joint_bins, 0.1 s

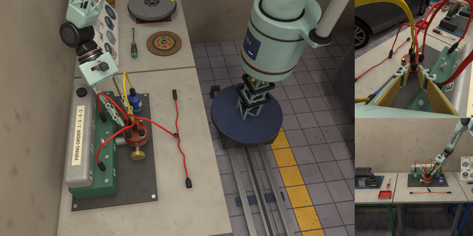R joints -1 57 92 51 58 35, 808 232 133, -21 66 -72, 96 29 -1, 30. Torso joints 221. Base. Camera 809 826 991, -19 -51 -84, -94 34 0

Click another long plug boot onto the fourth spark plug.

131 127 126 125 131 129 47 128 128 128 128
